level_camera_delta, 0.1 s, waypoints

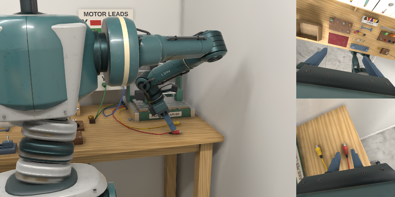R 95 461 1222, 49 87 6, 10 1 -100, 33. L -759 93 1082, 0 100 0, 97 0 26, 110. Base. Camera 499, 0 28 96, 100 -1 0

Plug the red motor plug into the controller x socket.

R502506500500498499500 B500500500
